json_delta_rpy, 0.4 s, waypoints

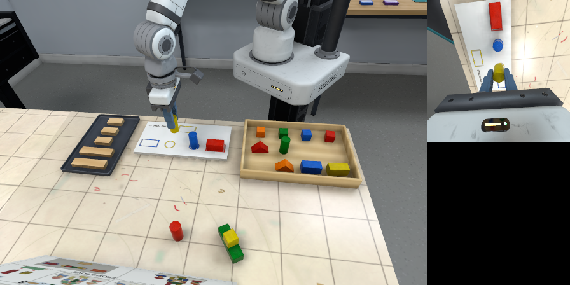R 560 39 108, -1 0 -100, 80 61 -1, 23. Base. Camera 847 526 566, -47 -53 -71, -72 70 -4

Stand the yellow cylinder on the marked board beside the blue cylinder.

{"arm": {"position": {"x": 15.0, "y": -18.0, "z": -37.4}, "rotation": {"roll": -0.4, "pitch": -0.6, "yaw": 0.2}, "grip": 0.00}, "base": {"forward": -0.1, "left": 0.0, "turn_left": 0.0}}
